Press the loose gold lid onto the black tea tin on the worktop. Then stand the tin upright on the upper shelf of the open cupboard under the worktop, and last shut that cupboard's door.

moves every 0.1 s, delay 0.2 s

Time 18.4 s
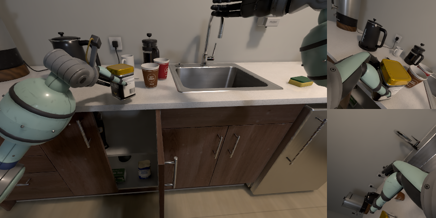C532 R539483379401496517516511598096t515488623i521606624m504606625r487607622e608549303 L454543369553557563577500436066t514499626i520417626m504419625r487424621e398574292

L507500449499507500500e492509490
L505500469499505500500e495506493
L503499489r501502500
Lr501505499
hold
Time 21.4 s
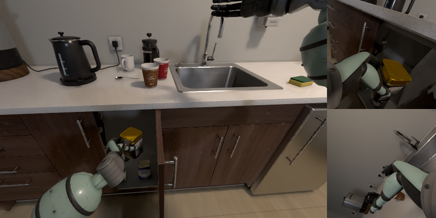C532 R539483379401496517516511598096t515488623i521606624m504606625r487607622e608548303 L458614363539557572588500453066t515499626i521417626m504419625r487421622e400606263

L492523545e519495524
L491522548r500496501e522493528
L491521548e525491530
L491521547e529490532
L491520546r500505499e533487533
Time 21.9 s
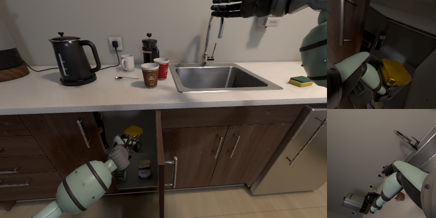C532 R539483379401496517516511598096t515488623i521606624m504606625r487607622e608548303 L454630387539558572588500453066t515499626i521417626m504419625r488423621e407605271

L493520538e534487530
L495518528e533488527
L497512514r500497501e525491519
L499502505e516493512
Le511496509
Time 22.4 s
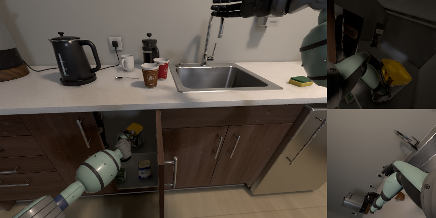C532 R539483379401496517516511598096t515488623i521606624m504606625r487607622e608548302 L450643407539558572588500452066t515499626i521417626m504419625r487424621e421600285

Lr501502499
Lr501506499
L499497498500499500500
L499498498r500501500
L500500498r500496501
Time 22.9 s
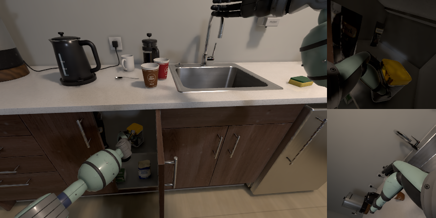C532 R539483379401496517516511598096t515488623i521606624m504606625r487607622e608548302 L450643408538558572588500453066t515499626i521418626m504419625r488424621e422600285

L500502499
L500503499r500499500
L500503498t503462497r500506499
L500503497
L500502497
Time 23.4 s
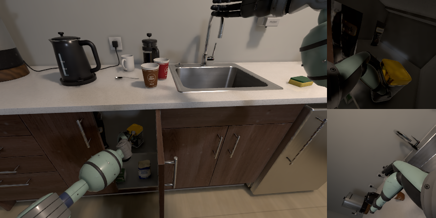C532 R539483379401496517516511598096t515488623i521606624m504606625r487607622e608548302 L450646408538558572588500453066t515499626i521417626m504419625r488422622e424600285

L500503498r500496500
L500503498
R500500498 L500497498
Li499523496m500512498r500506499
Lr500506500
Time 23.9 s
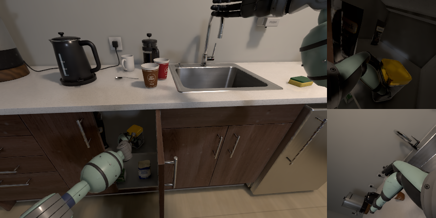C532 R539483379401496517516511598096t515488623i521606624m504606625r487607622e608549303 L450647408538558572588500453066t515499626i521417626m504419625r487420621e424601286

hold
Lr500496501
L500498498
Lt502464498r500497500
Lt501483501i500511499m500506499r500501500
Lt501500500i500499500m500500501r500503500
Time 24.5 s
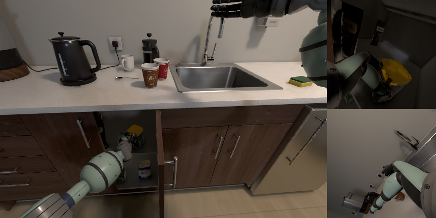C532 R539483379401496517516511598096t515488623i521606624m504606625r487607622e608549303 L450647408538558572588500453066t515499626i521417626m504419625r487422622e424601286

Lt500501500m500499500r500502500
Li500499500
Lt500500501i500499500m500499499r500499500
Lt501500500i500499500m500498500r500498500
Lt501504499i500494500m500494500r500494500
L499499498t501508498i500489500m500490500r500489500
Lt500509498i500487500m500488500r500487500
